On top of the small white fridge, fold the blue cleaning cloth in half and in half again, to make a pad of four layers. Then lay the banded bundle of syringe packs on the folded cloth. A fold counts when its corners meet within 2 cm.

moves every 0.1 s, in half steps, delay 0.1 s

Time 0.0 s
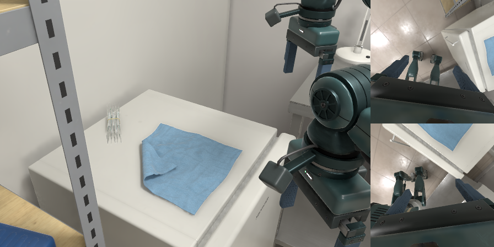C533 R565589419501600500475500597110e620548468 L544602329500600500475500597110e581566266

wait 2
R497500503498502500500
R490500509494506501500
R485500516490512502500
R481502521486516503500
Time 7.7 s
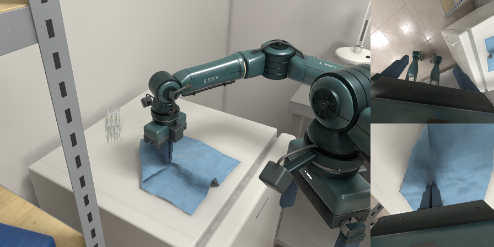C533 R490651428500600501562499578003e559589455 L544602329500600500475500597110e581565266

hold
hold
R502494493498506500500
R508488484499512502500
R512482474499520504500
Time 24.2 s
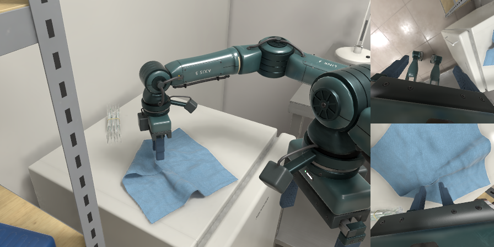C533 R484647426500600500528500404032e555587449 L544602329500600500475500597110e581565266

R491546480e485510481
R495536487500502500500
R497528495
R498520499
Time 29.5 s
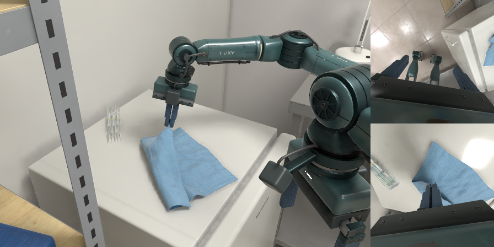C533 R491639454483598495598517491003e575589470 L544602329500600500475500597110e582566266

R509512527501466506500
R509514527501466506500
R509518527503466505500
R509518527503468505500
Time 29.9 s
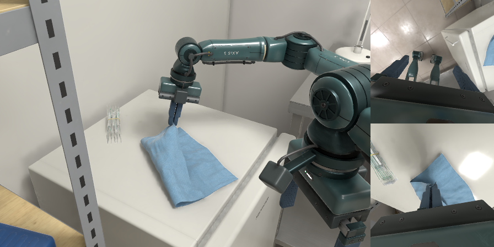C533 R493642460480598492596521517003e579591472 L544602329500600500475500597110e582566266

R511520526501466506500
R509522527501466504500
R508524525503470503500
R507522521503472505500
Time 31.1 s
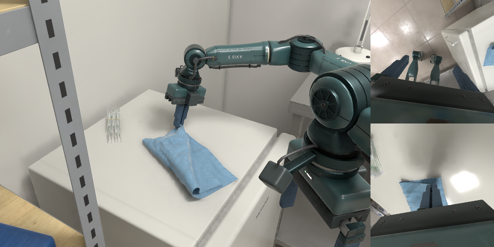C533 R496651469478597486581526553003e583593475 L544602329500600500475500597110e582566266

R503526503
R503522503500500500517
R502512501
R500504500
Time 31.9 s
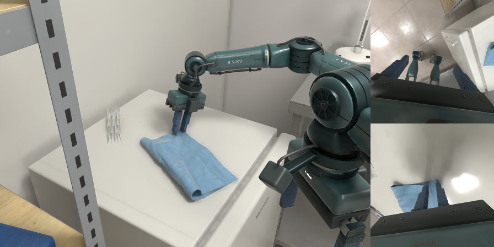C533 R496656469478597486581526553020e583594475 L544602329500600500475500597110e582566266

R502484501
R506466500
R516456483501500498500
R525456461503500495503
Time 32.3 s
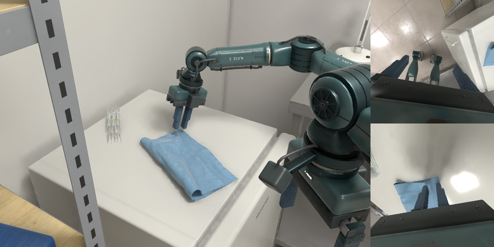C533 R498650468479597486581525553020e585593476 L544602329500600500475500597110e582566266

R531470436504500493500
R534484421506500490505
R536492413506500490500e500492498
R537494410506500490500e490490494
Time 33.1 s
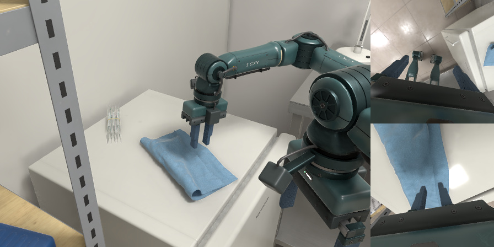C533 R514644432493600496583509554029e582590474 L544602329500600500475500597110e582566266

R533496419506500490500
R530496429504498491500
R524496447502498493500
R515498463501500496503
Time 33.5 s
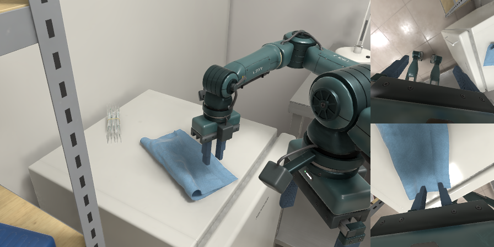C533 R520643417499600500583501555029e575588470 L544602329500600500475500597110e581565266

R506500482
hold
R500500500
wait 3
R495510514502502500497
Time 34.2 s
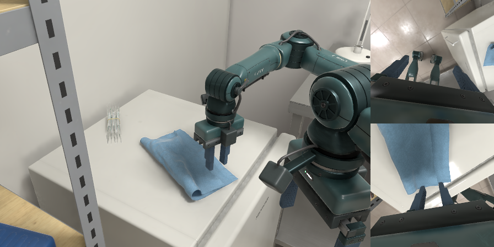C533 R521643414500600500584501555032e574588469 L544602329500600500475500597110e581566266

R490522527501506498500
R486534543500508498500
R482542552500508500500
R485546547502508500500
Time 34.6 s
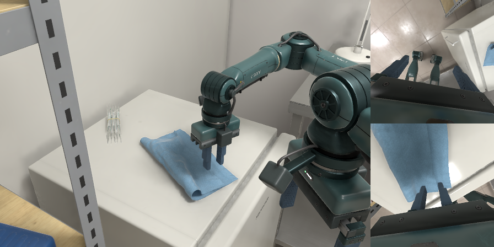C533 R519648421501600500586499551029e576590470 L544602329500600500475500597110e582566266

R490542533502506500500
R494532518
R498524507500502500500e500496498
R500512500
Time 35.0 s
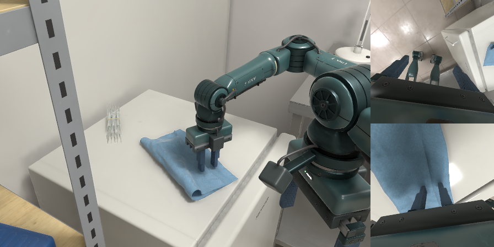C533 R517657428501600501588498548029e576591471 L544602329500600500475500597110e582566266

hold
hold
R497502497500500500490
R492502494500500500490
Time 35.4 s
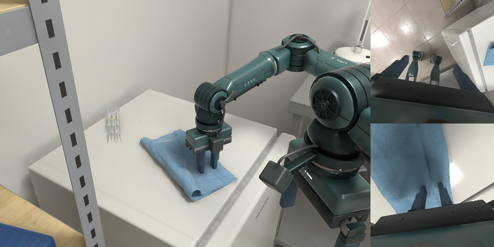C533 R517657427501600501588499548028e576591471 L544602329500600500475500597110e582566266

R490502492500500500490
R490502494500500498490
R490502494500500498491
R490502494500500500495
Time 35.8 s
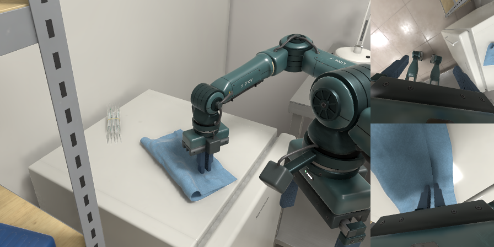C533 R515657426502600501588498548008e574590469 L544602329500600500475500597110e582566266

hold
hold
R498506500
R498504500
R502492501
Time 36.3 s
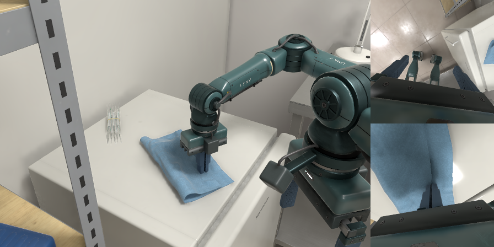C533 R514657425501600501588499548003e573590469 L544602329500600500475500597110e582566266

R505478503
R503482503
hold
R500498500
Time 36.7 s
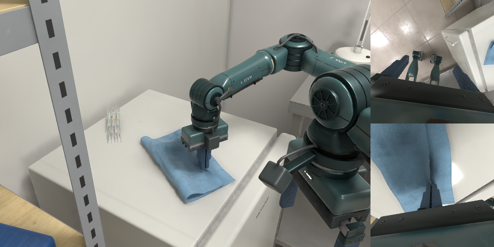C533 R514654426501600501588499548002e574590469 L544602329500600500475500597110e582566266

hold
hold
hold
R507500504499498502500
R515500509496496507500
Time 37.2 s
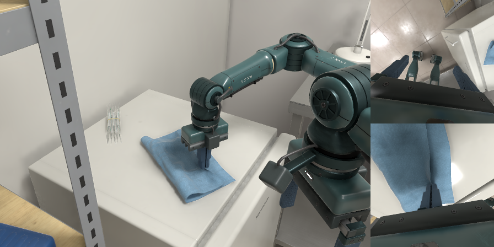C533 R514654426501600501588499548002e575590470 L544602329500600500475500597110e582566266

R520500514493494512500
R525502516491494515500
R527506516491494513500
R525508516493494512500
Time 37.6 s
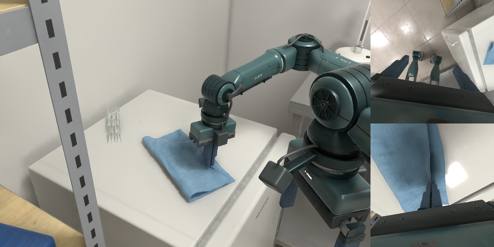C533 R519654429492600495585510551002e586593476 L544602329500600500475500597110e582566266

R518510514494496510500
R513508509496498507500
R507504504
hold
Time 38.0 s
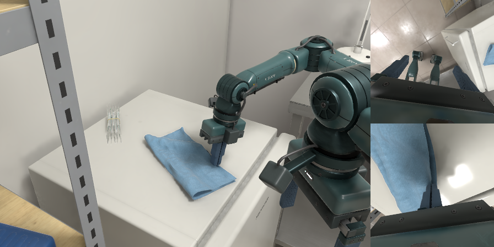C533 R523656431485598490583517553002e593595479 L544602329500600500475500597110e582566266

hold
R500500500500500500516
hold
hold
hold
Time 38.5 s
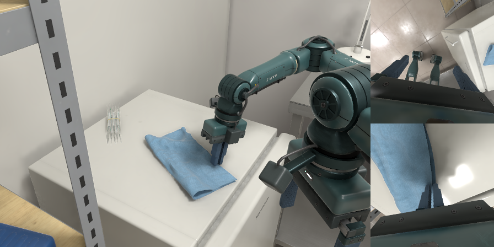C533 R523656431485598490583518553016e593595479 L544602329500600500475500597110e582566266

hold
hold
R502482501
R503462505
R495456512500510498500
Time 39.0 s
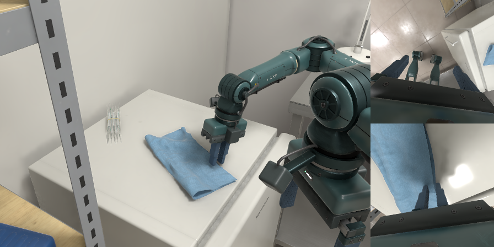C533 R523653432485598490583518553018e594595479 L544602329500600500475500597110e582566266

R484460518499522496503
R475470525499530496500
R471484526499534496500
R469492526499536496500
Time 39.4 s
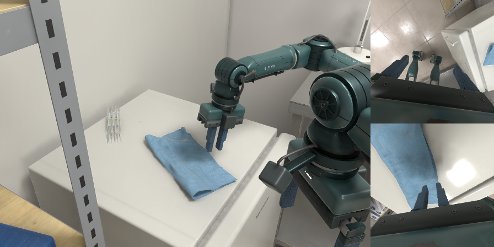C533 R520645436486599492591516537021e591594478 L544602329500600500475500597110e582566266

R469496526499534496500
R470498528499534496500
R469498526499534496503
R471496526499534496500
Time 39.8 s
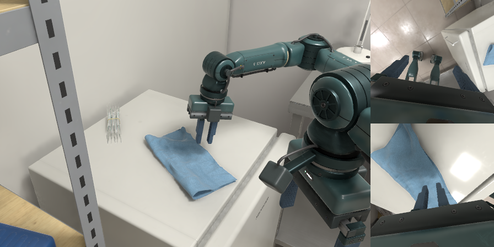C533 R513644442488599495599513512021e587592477 L544602329500600500475500597110e582566266

R471496526499534496500
R469496526499534496500
R469496524501534496500
R471496524501534496500e476488485
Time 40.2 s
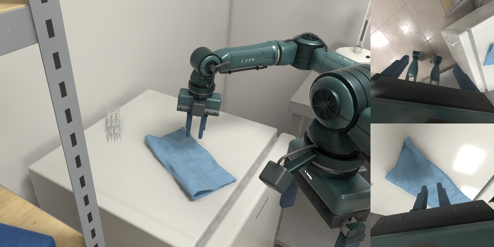C533 R506643448490599497599509485024e582591474 L544602329500600500475500597110e582566266

R471496526500534498503e478486487
R469496526500534498500
R469496526499534496500
R469496526499534496500
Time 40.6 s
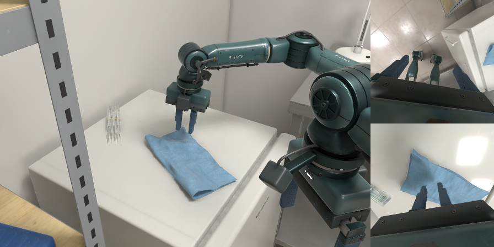C533 R499643453493600499592506460027e576589470 L544602329500600500475500597110e581565266

R471496526499534496500
R471496524499534496500
R471496524499534496504
R471496526499534496500
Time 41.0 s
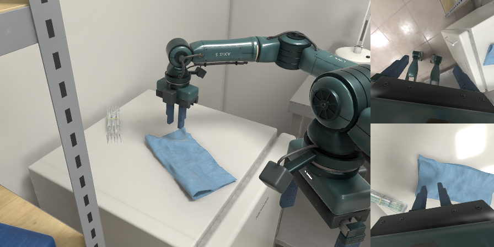C533 R493642459496600500578503437027e569588465 L544602329500600500475500597110e581565266

R471496526499534496500
R473496523501532496500
R476498520501528498500
R481498515500522498500
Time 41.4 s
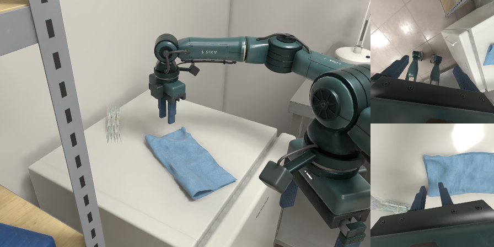C533 R487641464499600500560500420031e561587458 L544602329500600500475500597110e581565266

R488498509500514500500
R493498504500506500500
hold
R500500500
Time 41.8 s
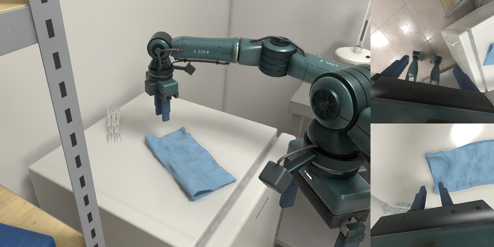C533 R484640466500600500552500415031e559587455 L544602329500600500475500597110e581565266

hold
R502502501
R514506505500498500500
R529512509
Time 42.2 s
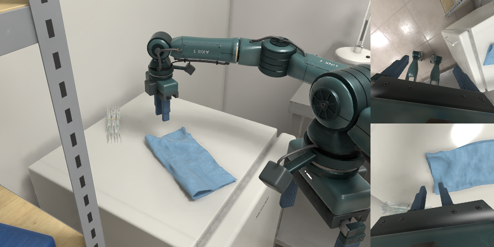C533 R485641466500600500553500415031e560587457 L544602329500600500475500597110e581565266

R549520516500496500500
R567526520500492500500
R578532522500492500500
R578534522500492500500
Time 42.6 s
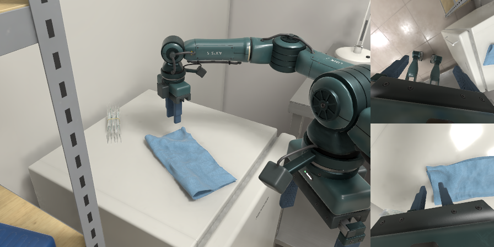C533 R497646470500600500556500417031e575590470 L544602329500600500475500597110e581565266

R562540517500494500500
R539544509500496500500
R515542502
R501532498
